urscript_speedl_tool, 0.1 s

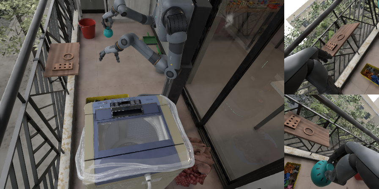R -219 730 1287, 0 100 0, -98 0 21, 17, tips 17 29 123, 25 63 125, 6 61 124, -14 43 56. L -160 779 949, -8 100 2, 98 9 -17, 96, tips 17 13 122, 29 -106 123, 6 -107 125, -18 -107 121. Base. Camera 1770, 7 77 63, 100 -9 0

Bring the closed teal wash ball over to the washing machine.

speedl(in_tool([0.000, 0.000, 0.000, 0.00, 0.00, 0.00]), a=5) # right
rq_move(249) # right
set_thumb([0.000, 0.000, 0.000]) # right
set_index([0.000, 0.000, 0.000]) # right
set_middle([0.000, 0.000, 0.000]) # right
set_ring([0.000, 0.000, 0.000]) # right
speedl(in_tool([0.000, 0.000, 0.000, 0.00, 0.00, 0.00]), a=5) # left
rq_move(0) # left
set_thumb([0.000, 0.000, 0.000]) # left
set_index([0.000, 0.000, 0.000]) # left
set_middle([0.000, 0.000, 0.000]) # left
set_ring([0.000, 0.000, 0.000]) # left
set_base([-0.005, 0.000, 0.01])
